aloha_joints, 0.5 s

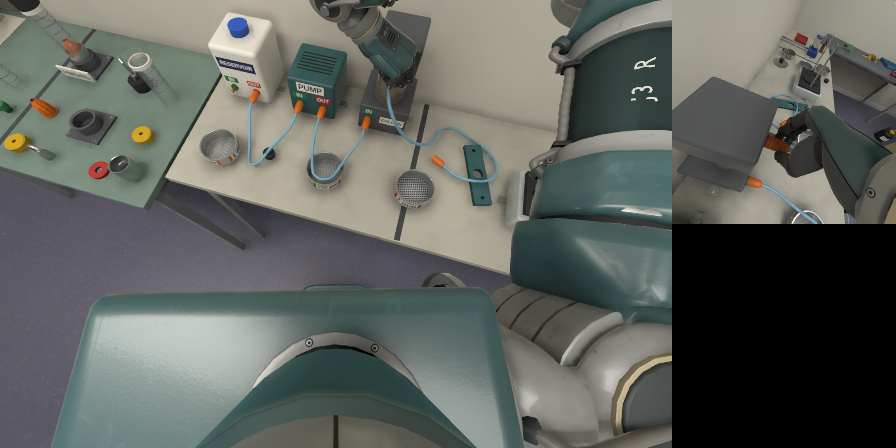R joints 106 17 -121 83 -90 101 -3, 587 -135 221, 26 -10 -96, -38 -93 0, 10, tips 14 36 123, 25 62 126, 6 60 125, -10 43 56, -22 41 51. Torso joints 749. Base. Camera 109 -5 641, 31 0 -95, -2 -100 0
[1.842, 0.300, -2.115, 1.445, -1.575, 1.771, -0.049, 0.11, 0.014, 0.036, 0.123, 0.025, 0.062, 0.126, 0.006, 0.060, 0.125, -0.010, 0.043, 0.056, -0.022, 0.041, 0.051, 0.749, 0.000, 0.000, 0.000]

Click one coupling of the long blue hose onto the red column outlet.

[1.844, 0.305, -2.114, 1.453, -1.574, 1.770, -0.052, 0.03, 0.015, 0.034, 0.123, 0.026, 0.063, 0.126, 0.007, 0.060, 0.125, -0.010, 0.043, 0.056, -0.022, 0.041, 0.051, 0.749, -0.001, 0.000, -0.001]
